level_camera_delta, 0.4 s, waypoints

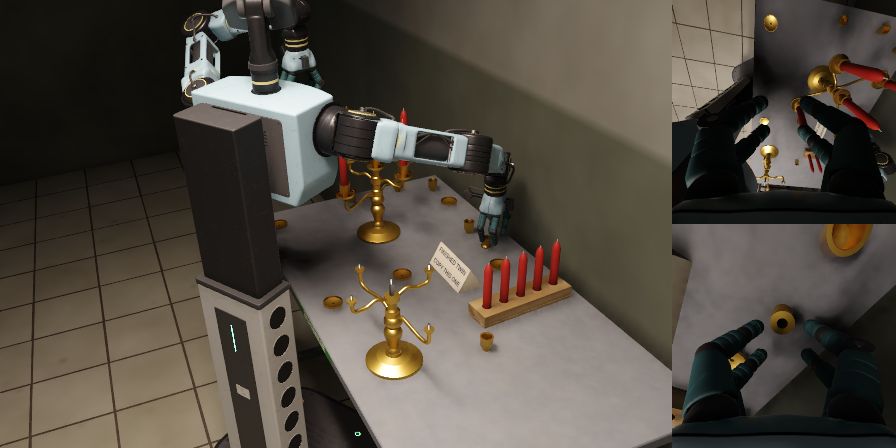R 373 1024 1682, 0 100 0, 56 0 83, 40, tips 19 -28 131, 19 28 131, -19 28 131, -19 -28 131. L -134 618 1770, 0 100 0, 87 0 49, 32, tips 18 24 131, 19 -24 131, -19 -24 131, -19 24 131. Base. Camera 1828, -3 50 87, 100 7 0

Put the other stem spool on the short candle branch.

R499523500500499499499i500500500m500501500r500500500 L500500500500500500501t500501500i500500500m500499500r500500500 B500500500
